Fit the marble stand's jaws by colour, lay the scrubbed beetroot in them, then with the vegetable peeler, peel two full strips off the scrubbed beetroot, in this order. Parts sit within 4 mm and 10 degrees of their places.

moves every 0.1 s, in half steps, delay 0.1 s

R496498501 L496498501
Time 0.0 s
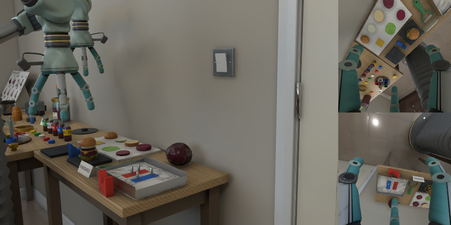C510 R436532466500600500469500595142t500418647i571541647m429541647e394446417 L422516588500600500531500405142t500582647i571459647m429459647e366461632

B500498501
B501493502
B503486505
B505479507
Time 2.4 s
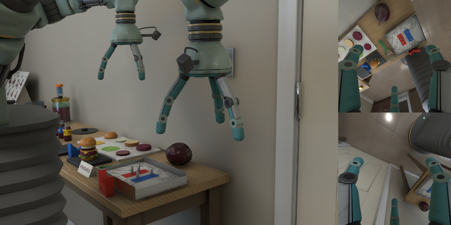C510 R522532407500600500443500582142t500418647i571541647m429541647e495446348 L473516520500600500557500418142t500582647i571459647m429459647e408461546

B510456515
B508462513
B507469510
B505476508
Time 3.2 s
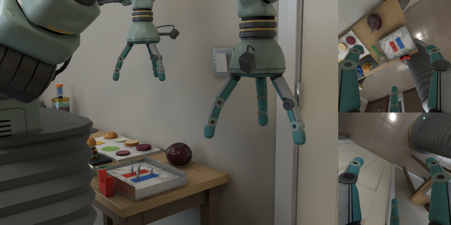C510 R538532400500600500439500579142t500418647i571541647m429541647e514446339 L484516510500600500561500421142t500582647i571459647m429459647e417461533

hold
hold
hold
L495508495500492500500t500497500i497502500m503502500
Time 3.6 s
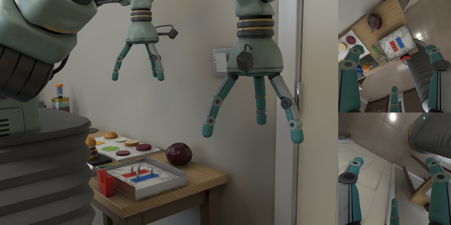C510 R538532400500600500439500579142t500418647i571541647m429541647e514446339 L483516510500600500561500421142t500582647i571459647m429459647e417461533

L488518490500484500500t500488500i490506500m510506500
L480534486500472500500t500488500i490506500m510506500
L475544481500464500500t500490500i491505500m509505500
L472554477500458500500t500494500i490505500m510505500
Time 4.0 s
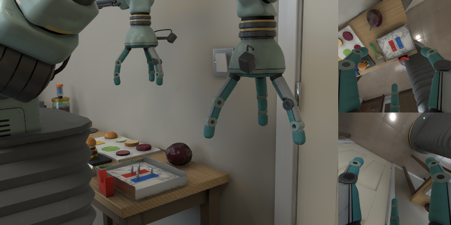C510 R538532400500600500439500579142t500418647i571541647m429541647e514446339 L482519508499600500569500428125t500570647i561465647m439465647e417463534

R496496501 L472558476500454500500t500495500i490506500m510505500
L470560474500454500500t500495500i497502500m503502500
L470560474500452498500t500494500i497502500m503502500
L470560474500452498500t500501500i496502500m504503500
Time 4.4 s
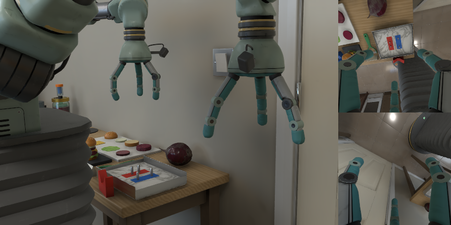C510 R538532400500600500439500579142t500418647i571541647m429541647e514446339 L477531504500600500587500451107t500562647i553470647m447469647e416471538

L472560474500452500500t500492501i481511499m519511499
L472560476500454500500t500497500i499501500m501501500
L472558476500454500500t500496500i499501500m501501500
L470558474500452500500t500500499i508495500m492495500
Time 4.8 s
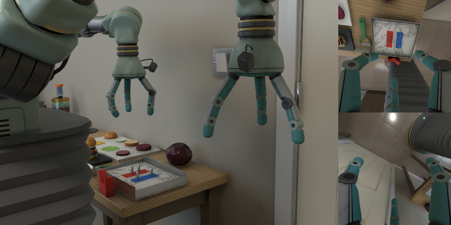C510 R538532400500600500439500579142t500418647i571541647m429541647e514446339 L473542500500600500597500477093t500558647i546474647m454474647e415479540

L470558474500452500500
L470560474500452500500
L472560474500454500500
L472560474500452500500
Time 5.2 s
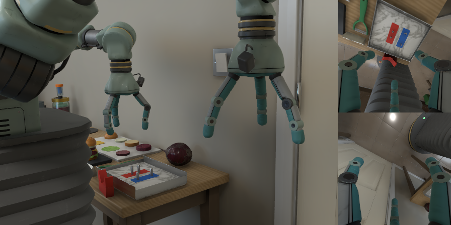C510 R538532400500600500439500579142t500418647i571541647m429541647e514446339 L468552495500600500600500505099t500558647i550471647m450471647e416488542

L472560474500452500500
L472558476500454500500
L472554477500458500500
L477544481500464500500
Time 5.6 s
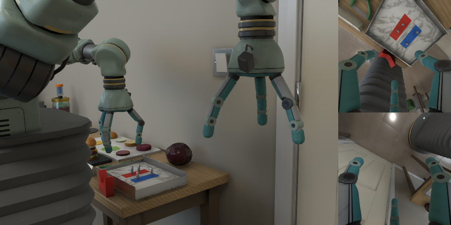C510 R538532400500600500439500579142t500418647i571541647m429541647e514446339 L464561491500600500596500529099t500558647i550471647m450471647e416495542

L482532485500474498500
L490518490500484498500
hold
L496500499
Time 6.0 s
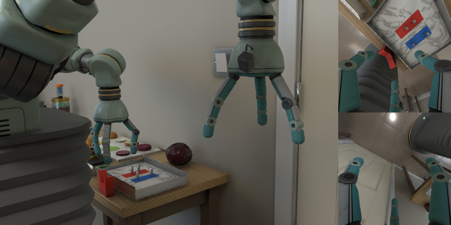C510 R538532400500600500439500579142t500418647i571541647m429541647e514446339 L461567489500600500590500543099t500558647i550471647m450471647e416501542

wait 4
L496496501
hold
hold
hold
L496502499503500495500
L494506499506500488500
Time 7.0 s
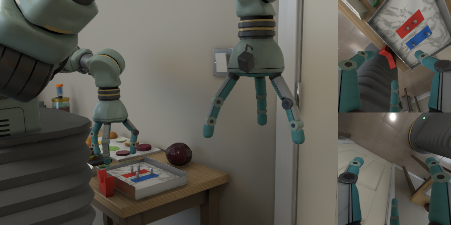C510 R538532400500600500439500579142t500418647i571541647m429541647e514446339 L461567489500600500590500544099t500558647i550471647m450471647e416501542

L493514497510500479500
L491520498512500473500
L491524498516500470500
L491528498514500472500
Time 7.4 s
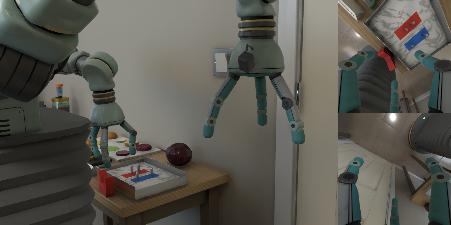C510 R538532400500600500439500579142t500418647i571541647m429541647e514446339 L461569489510599505589489543099t500558647i550471647m450471647e414503543

L495538497510500479500
L495552497
L498556498
L498550500
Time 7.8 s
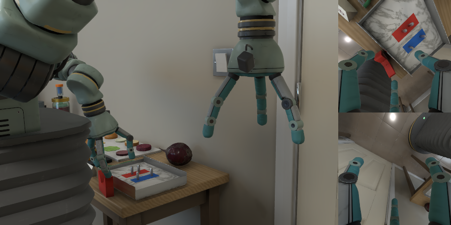C510 R538532400500600500439500579142t500418647i571541647m429541647e514446339 L460575489523597511587475542099t500558647i550471647m450471647e413508543

L498532500
hold
hold
Lt500494500i497502500m503502500
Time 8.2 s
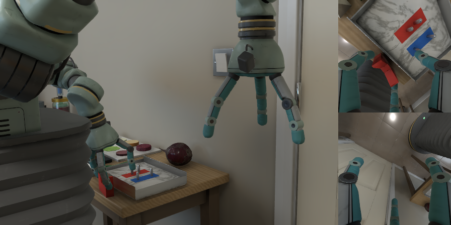C510 R538532400500600500439500579142t500418647i571541647m429541647e514446339 L460582489523597511587475542099t500558647i550471647m450471647e413513542

Lt500486500i490506500m510506500
hold
Li492505500m508505500
Lt500499499
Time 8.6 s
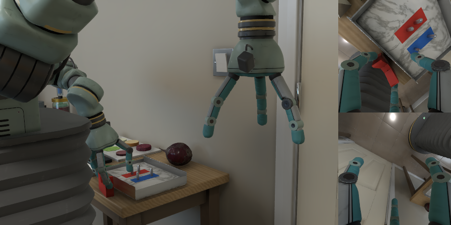C510 R538532400500600500439500579142t500418647i571541647m429541647e514446339 L460583489523597511587475542080t500545647i543476647m457476647e413513542

Lt500496499i490505498m510505498
Lt500490498i483509496m517509496
Lt500489498i481509496m519509496
Lt500504501i496498500m504499500
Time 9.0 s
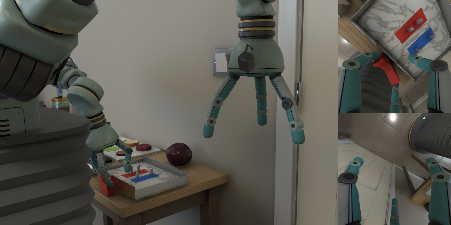C510 R538532400500600500439500579142t500418647i571541647m429541647e514446339 L460583489523597511587475542073t500540646i542479646m458479646e413513542

Lt500508502i497497501
Li496497501m504497501
Li494498500m506497500
Li492499500m507498500
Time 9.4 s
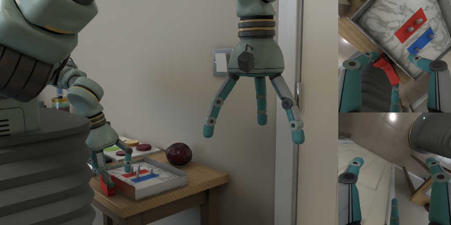C510 R538532400500600500439500579142t500418647i571541647m429541647e514446339 L460583489523597511587475542076t500543647i543478647m458478647e413513542

Lm508499500
Li491500499
Lm509502499
Li490501499m510502499
Li489502499m511503499
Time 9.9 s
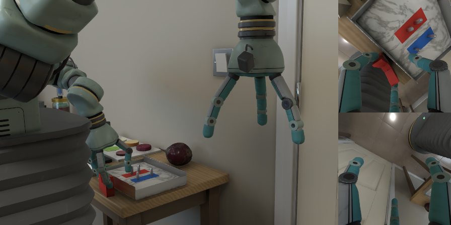C510 R538532400500600500439500579142t500418647i571541647m429541647e514446339 L460582489523597511587475542078t500544647i542476647m458476647e413513542

hold
Li488503498m512504498
L498494498i487503498
L498476498m513504498
L498452500i486503498m514503498
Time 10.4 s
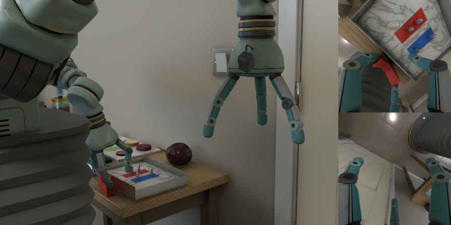C510 R538532400500600500439500579142t500418647i571541647m429541647e514446339 L460582489523597511587475542077t500544647i541477647m458477647e413513542

L498418502m515503498
L499396506500498500500i485504498
L503410512500486500500i485504497m516503497
L506440517500472500500i484504497
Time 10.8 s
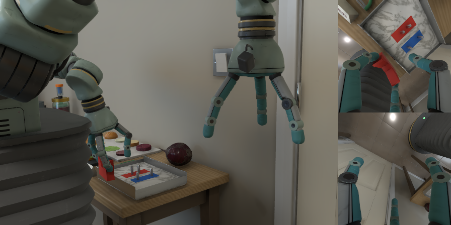C510 R538532400500600500439500579142t500418647i571541647m429541647e514446339 L461567490523597512586474544076t500544647i541477647m459478647e413503544

L506472519500460500500m517503497
L506488517500454500500i483503497m517503497
L506494517500452500500i482503497m518503497
L506498517500452500500
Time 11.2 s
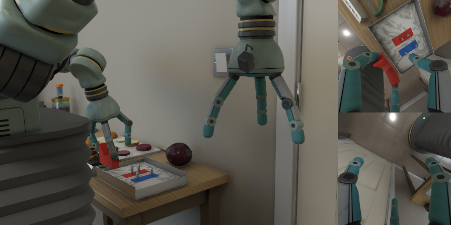C510 R538532400500600500439500579142t500418647i571541647m429541647e514446339 L462564493519597517572474564076t500544647i541478647m459478647e415501543

L507500521500452500500i481503497m519503497
L507502523500452500500m520503497
L507502523500452500500i480503497
L509502523500452500500i479503496m521503496
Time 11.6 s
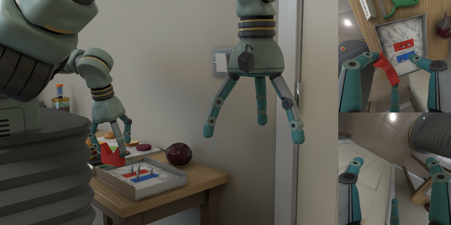C510 R538532400500600500439500579142t500418647i571541647m429541647e514446339 L463564497514597521554475580076t500544647i541478647m459478647e416502542

L509502523500452500500
L509502523500452500500i478503496m522503496
L507502523500452500500
L507504523500452500500i477503496m523504496
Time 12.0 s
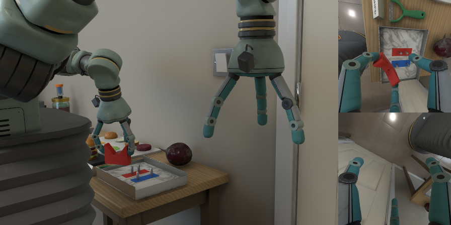C510 R538532400500600500439500579142t500418647i571541647m429541647e514446339 L465565501508597524530475592076t500544647i541478647m459478647e417504542

L508504525500452500500
L510504524500452500500i476503495m524504495
L510502524502452500500i475503495m525504495
L507502523502452500500
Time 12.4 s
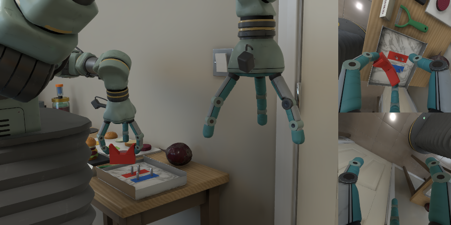C510 R538532400500600500439500579142t500418647i571541647m429541647e514446339 L467566505499597525499475597075t500544647i541478647m459478647e419506541

L507502523500452500500i474504495m526504495
L508502525500452500500e504496499
L510502524500452500500m527504495e506492499
L510502524500452500500i473504494e506490499
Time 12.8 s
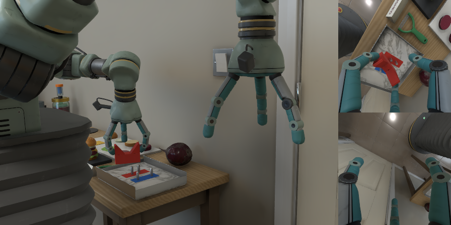C510 R538532400500600500439500579142t500418647i571541647m429541647e514446339 L468567509493597524475475593075t500544647i541478647m459478647e419507540

L507504523500454500500i472504494m528504494
L507502523500456500500
L504500520500464500500i471504494
L503500514500472500500m529504494
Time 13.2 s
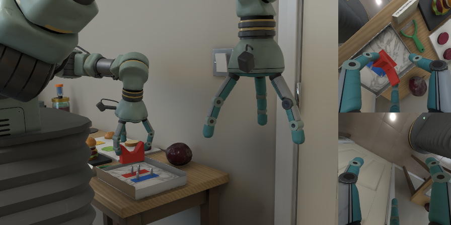C510 R538532400500600500439500579142t500418647i571541647m429541647e514446339 L470568513486597521450474583075t500544647i541478647m459478647e420506540

Li470504493m529504493
Lm530504493
hold
Li469505493m531504493
hold
L498498500i468505492m532504492
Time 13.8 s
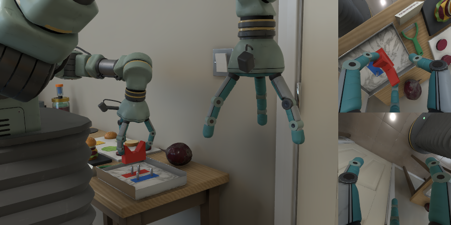C510 R538532400500600500439500579142t500418647i571541647m429541647e514446339 L471568514484597520443474578075t500544647i541478647m459478647e421507540

L500502500500500498500
L500508498499498496500i467505492m533505492
L500514498
L498516498i466505491m533505491
L498518500m534505491
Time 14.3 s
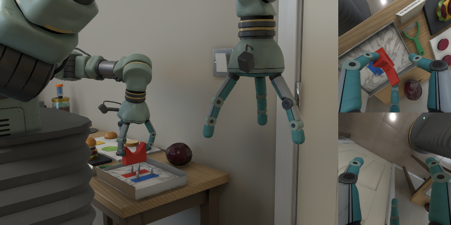C510 R538532400500600500439500579142t500418647i571541647m429541647e514446339 L471570514485597520442476578075t500544647i541477647m459477647e420509540

L498520498
L498522498i465506491m535505491
L498524498
L498526500i464506490m535505490
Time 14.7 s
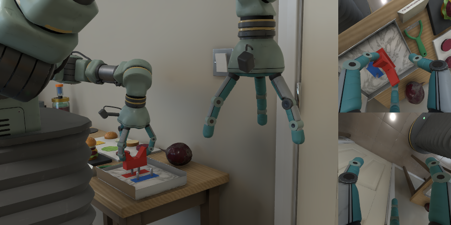C510 R538532400500600500439500579142t500418647i571541647m429541647e514446339 L471573514485597520442476578075t500544647i541477647m459477647e420511540

L498524500m536506490
L498516500i463506490
Lm537506490
Lm537506489
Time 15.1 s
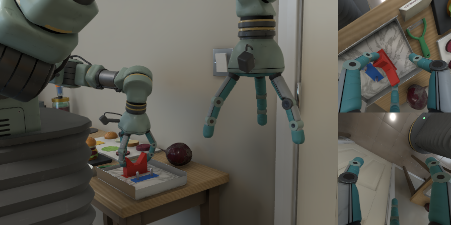C510 R538532400500600500439500579142t500418647i571541647m429541647e514446339 L471578514485597520442476578075t500544647i541478647m459478647e420514539

Li462506489m538506489
hold
Lt500505500i466503491m534503491
L496496499t500513500i472499494m528499494
L496494499i474498495m526498494
L496494501498502500500i475497496m525497495
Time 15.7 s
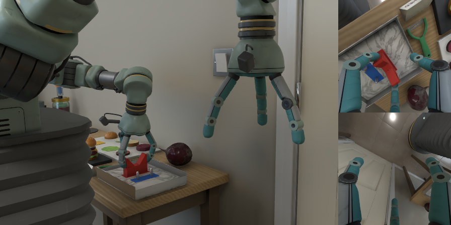C510 R538532400500600500439500579142t500418647i571541647m429541647e514446339 L471578514485597520442476578082t500552647i541477647m459476647e420514539

Li477497496m524497496
L500496498i479497496m523497496
Li480497497m521498497
Li482497497m520497497
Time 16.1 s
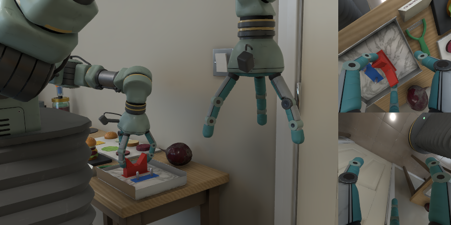C510 R538532400500600500439500579142t500418647i571541647m429541647e514446339 L471577514485597519442476578087t500556647i541474647m459474647e420514539

Li483497497m518497497
Li485497497m517497497
Li487496498m515497498
Li488496498m514496498
Li489496499m512496499
Li491496499m510496499
Li492496499m509496499
Li494495499m508496499
Li495495499m506495499
Li497495499m505495499
Li498496500m503495500
Li499496500m502495500
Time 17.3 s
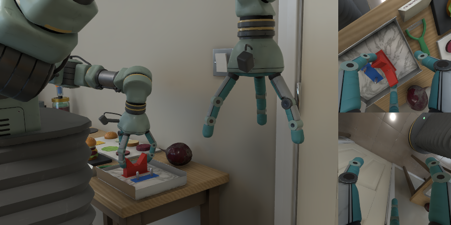C510 R538532400500600500439500579142t500418647i571541647m429541647e514446339 L471577514485597519442476578090t500557647i542471646m458472646e420514539

Li500496500m501496500
Li500496500m500496500
Lt500503500i503496500m498495500
Lt500510500i511492500m489491500
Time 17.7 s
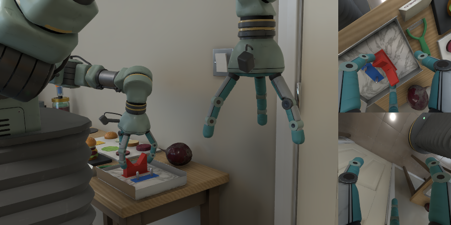C510 R538532400500600500439500579142t500418647i571541647m429541647e514446339 L471577514485597519443476578094t500557647i543467647m457468647e420514539

Lt500510500i514498500m488491499
Li512502500m488500500
Lm493504500
Lm497505500
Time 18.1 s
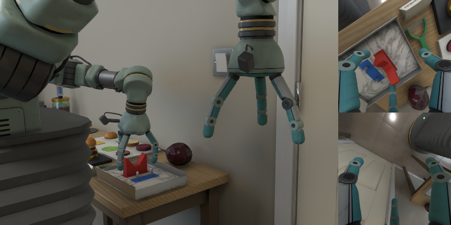C510 R538532400500600500439500579142t500418647i571541647m429541647e514446339 L471577514485597519443476578118t500567647i557466647m443464647e420514539

Lm499503500
hold
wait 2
L498476500
L496452501t500496500i497502500m503502500
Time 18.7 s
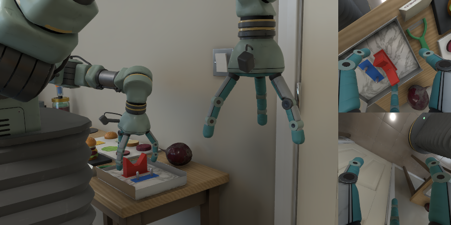C510 R538532400500600500439500579142t500418647i571541647m429541647e514446339 L471577514485597519443476578118t500567647i558466647m442467647e420514539

L493416504t500488500i490506500m510506500
L486394511m510506500
L465396536497496497500t500492500i490506500m510506500
L442418562495494495500t500496500i490506500m510506500
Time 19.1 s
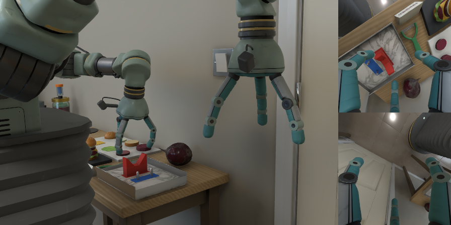C510 R538532400500600500439500579142t500418647i571541647m429541647e514446339 L470564515486597519443476578097t500556647i549471647m451472647e419506541

L419458586492492494500t500497500i490506500m510506500
L407490597492494492500t500495500i490506500m510506500
L402512602492494492500t500493500i496502500m504502500
L404520601492494492500t500491500i495503500m505502500
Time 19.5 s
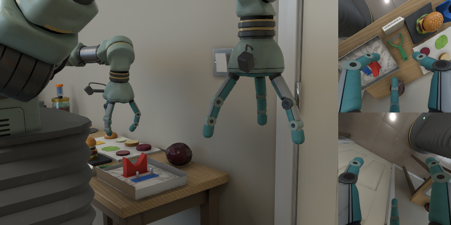C510 R538532400500600500439500579142t500418647i571541647m429541647e514446339 L455557531490599513438483577075t500550647i538478647m463479647e396501548

L406520601492494494500t500493500i499500500m501500500
L406520601492494494500t500493499i488507498m512507498
L406520601492494494500t500497500i498501500m502502500
L404520601492494494500t500493499i492505498m508505498
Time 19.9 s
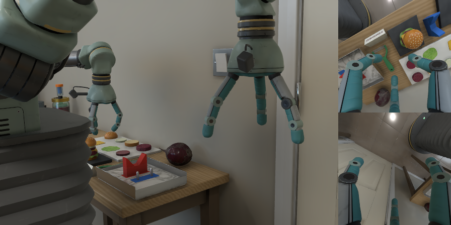C510 R538532400500600500439500579142t500418647i571541647m429541647e514446339 L442561547493599509435489575061t500542646i532482646m468482646e378503549

L404520601492492494500t500498500i503498500m497498500
L405520599494492493500
L411522596494492493500m496497501
L417526588494494493500
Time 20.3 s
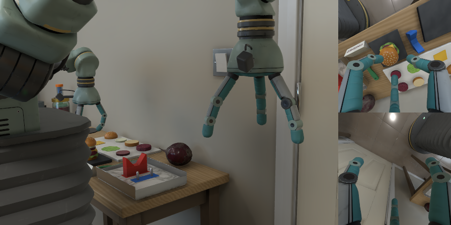C510 R538532400500600500439500579142t500418647i571541647m429541647e514446339 L426565564497600504432495573060t500539646i532481646m468481646e361504547

L433530568494496493500
L453530545
L476522522498498498500
L490510508500498500500
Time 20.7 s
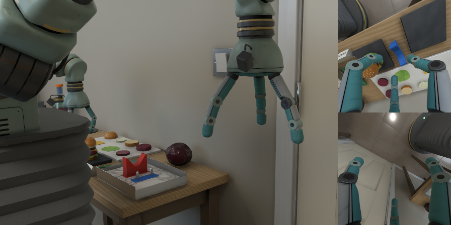C510 R538532400500600500439500579142t500418647i571541647m429541647e514446339 L415570576500600500430500571062t500539646i533481646m467480646e353505544

hold
hold
hold
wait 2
L503496495
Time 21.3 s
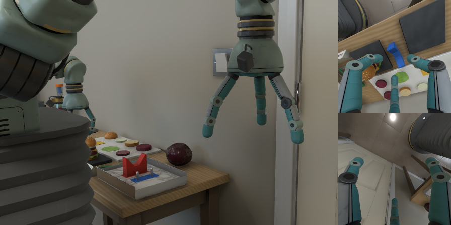C510 R538532400500600500439500579142t500418647i571541647m429541647e514446339 L415571577500600500429500571062t500539646i533481646m467480646e352505544

hold
hold
hold
L499496496
hold
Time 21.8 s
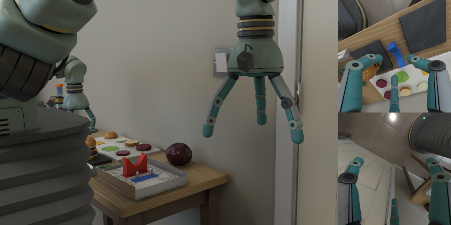C510 R538532400500600500439500579142t500418647i571541647m429541647e514446339 L415571576500600500429500571062t500539646i533481646m467480646e352505544

L499500496t500496500i497502500m503502500
L498518498m504503500
L498542498500502500500t500496500i497502500
L498566498t500496500i497502500m504503500
L500580498t500496500i497502500m504502500
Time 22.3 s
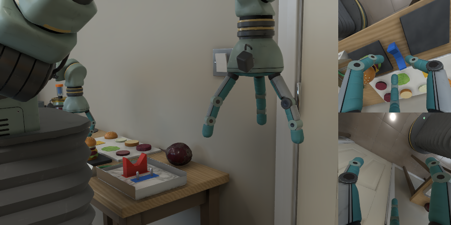C510 R538532400500600500439500579142t500418647i571541647m429541647e514446339 L415575576500600500430500571054t500535646i530482646m470483646e353506544

L500578498t500496500i497502500m504502500
L500566498t500496500i497502500m504502500
L500540498t500496500i497502500m504502500
Lt500496500i497502500m504502500
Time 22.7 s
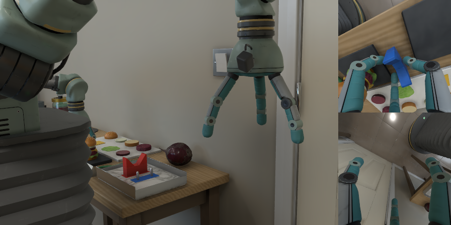C510 R538532400500600500439500579142t500418647i571541647m429541647e514446339 L415588576500600500430500571044t500530646i527485646m475485646e355511544

Lt500496500i497502500m504502500
Lt500496500i497502500m504502500
Lt500496500i497502500m504502500
Lt500496500i497502500m504502500
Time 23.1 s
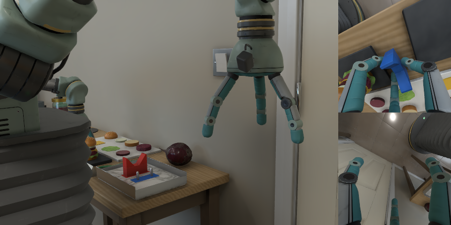C510 R538532400500600500439500579142t500418647i571541647m429541647e514446339 L415590576500600500430500571035t500525646i523487646m479488647e355512544

Lt500501500i497502501m504503500
Lt500501500i497502501m500501500
Li496502500
Li495503500
Li495503500m499500500
